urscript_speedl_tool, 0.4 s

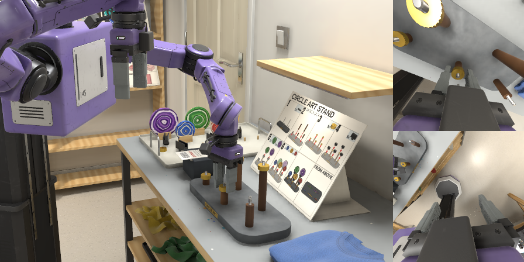R -134 236 1047, 0 100 0, -23 0 -97, 94. L 79 582 1334, 0 100 0, 63 0 -77, 38. Base. Camera 665, 0 30 95, 100 0 0

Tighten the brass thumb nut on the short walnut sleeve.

speedl(in_tool([0.000, 0.000, 0.000, 0.00, 0.00, 0.00]), a=5) # right
rq_move(0) # right
speedl(in_tool([0.000, 0.000, 0.001, 0.00, 0.00, -0.02]), a=5) # left
rq_move(173) # left
set_base([0.000, 0.000, 0.000])
